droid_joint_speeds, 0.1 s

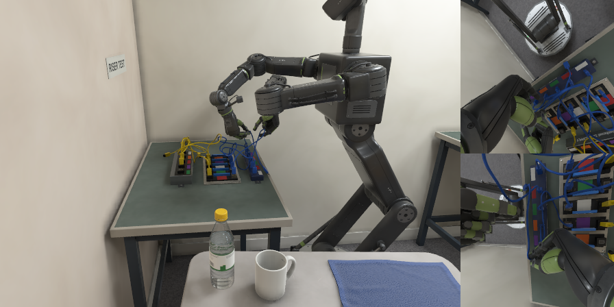R joints 95 26 -119 79 116 -88 -9, 395 -201 128, -67 -57 -49, 12 56 -82, 0, tips 15 36 125, 24 48 125, 6 50 127, -10 42 56, -22 42 51. L joints 80 0 -90 109 68 -89 -68, 350 -100 164, 73 -8 -68, 68 15 72, 14, tips 15 -26 124, 16 -67 125, 6 -43 74, -10 -40 66, -21 -39 60. Torso joints 457. Base. Camera 521 1203 553, -3 -94 -35, -100 4 -1

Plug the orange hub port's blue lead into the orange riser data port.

[0.00, 0.00, 0.00, 0.00, 0.00, 0.00, 0.00, 1.00, 0.000, 0.000, 0.000, 0.000, 0.000, 0.000, 0.000, 0.000, 0.000, 0.000, 0.000, 0.000, 0.000, 0.000, 0.000, 0.02, -0.04, -0.03, -0.04, 0.00, -0.04, 0.01, 0.87, 0.000, 0.000, 0.000, 0.000, 0.000, 0.000, 0.000, 0.000, 0.000, 0.000, 0.000, 0.000, 0.000, 0.000, 0.000, 0.000, 0.000, 0.000, 0.00]
